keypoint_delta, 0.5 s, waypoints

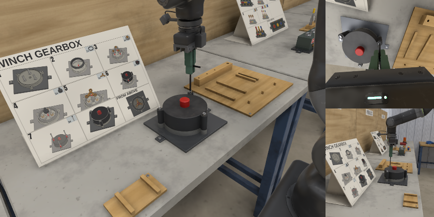R 66 316 697, 1 100 -2, 55 1 84, 4. Camera 464, -3 55 84, 100 6 0

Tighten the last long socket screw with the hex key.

R499493500510500501493500499
